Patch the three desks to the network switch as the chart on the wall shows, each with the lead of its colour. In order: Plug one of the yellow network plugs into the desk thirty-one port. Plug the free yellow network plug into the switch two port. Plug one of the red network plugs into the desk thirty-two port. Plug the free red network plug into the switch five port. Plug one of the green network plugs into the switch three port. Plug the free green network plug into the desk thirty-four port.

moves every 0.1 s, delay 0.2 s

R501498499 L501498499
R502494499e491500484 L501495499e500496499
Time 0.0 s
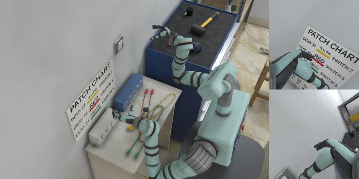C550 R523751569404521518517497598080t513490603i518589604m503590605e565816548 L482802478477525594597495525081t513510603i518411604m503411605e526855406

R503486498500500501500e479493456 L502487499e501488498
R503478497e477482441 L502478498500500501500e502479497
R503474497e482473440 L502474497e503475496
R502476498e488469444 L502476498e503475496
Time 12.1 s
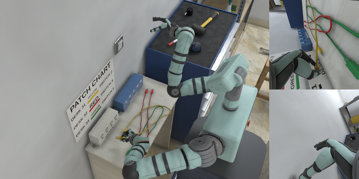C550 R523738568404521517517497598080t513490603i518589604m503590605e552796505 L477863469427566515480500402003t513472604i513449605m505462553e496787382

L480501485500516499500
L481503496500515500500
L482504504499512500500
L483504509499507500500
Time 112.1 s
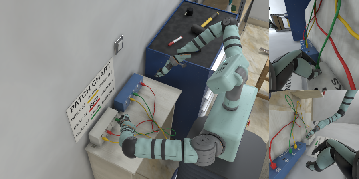C550 R531821559434568532456498410016t512520604i513559605m505537562e627745574 L473865503436568536453503412007t515473604i513446606m506462553e495786412

Lt498510501i500492500m500500505
Li500497500m500500505
Lm500500505
Lm500501504
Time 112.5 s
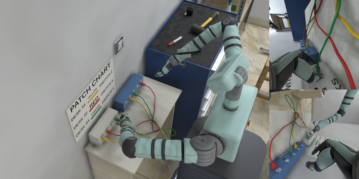C550 R531821559434568532456498410016t512520604i513559605m505537562e627745574 L473865503436568536453503412025t514486605i513434605m506462558e495786412

hold
L501496498
L504489497
L508482494
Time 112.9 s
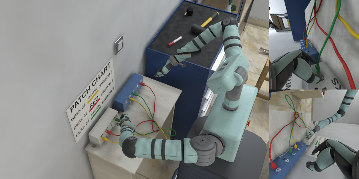C550 R531821559434568532456498410016t512520604i513559605m505537562e627745574 L473864503436568536453503412026t513487605i513434605m506463562e495785412

L511473487
L511465480
L509465470e498465476
L507469462e500470466
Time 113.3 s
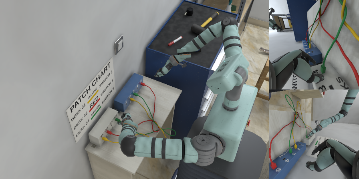C550 R531821559434568532456498410016t512520604i513559605m505537562e627745574 L477855499436568536453503412026t513487605i513434605m506463562e493774407

L505473459e503475461
L503475459e506479460
L503477461e509481461
L503480465e511484466
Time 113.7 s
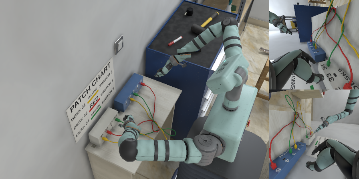C550 R531820559434568532456498410016t512520604i513559605m505537562e627744574 L480842483436568536453503412026t513487605i513434605m506463562e494761390

L503482471
L502487477
L501490483
L501492488
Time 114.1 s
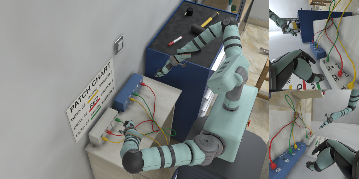C550 R531821559434568532456498410016t512520604i513559605m505537562e626745574 L481834469436568536453503412026t513487605i513434605m506463562e499755377

L501495494
hold
hold
hold
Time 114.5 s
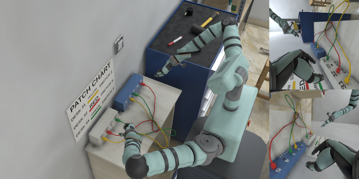C550 R531821559434568532456498410016t512520604i513559605m505537562e626745574 L481832465436568536453503412026t513487605i513434605m506463562e501754373

hold
hold
hold
hold
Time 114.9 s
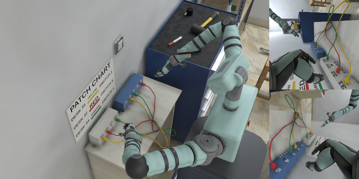C550 R531821559434568532456498410016t512520604i513559605m505537562e626745574 L481832465436568536453503412026t513487605i513434605m506463562e501754373

hold
hold
hold
hold
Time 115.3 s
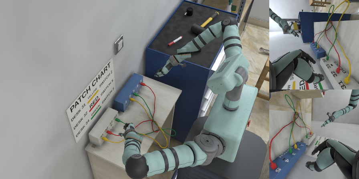C550 R531821559434568532456498410016t512520604i513559605m505537562e626745574 L481832465436568536453503412026t513487605i513434605m506463562e501754373

done
